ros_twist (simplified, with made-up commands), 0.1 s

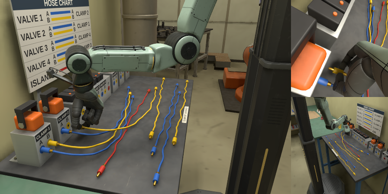R 521 232 42, 14 40 -90, -14 -90 -42, 0, tips 23 45 128, 24 72 130, 8 54 74, -14 52 66. Base. Camera 154 866 462, 19 -90 -39, -98 -21 0

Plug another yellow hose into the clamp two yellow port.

twist: {linear: {x: 0.007, y: 0.002, z: -0.006}, angular: {x: 0.01, y: 0.15, z: -0.23}}
gripper: {position: 0.000}
thumb: {thumb_x: 0.000, thumb_y: 0.000, thumb_z: 0.000}
index: {index_x: 0.000, index_y: 0.000, index_z: 0.000}
middle: {middle_x: 0.000, middle_y: 0.000, middle_z: 0.000}
ring: {ring_x: 0.000, ring_y: 0.000, ring_z: 0.000}
cmd_vel: {linear: {x: 0.000, y: 0.000}, angular: {z: 0.00}}
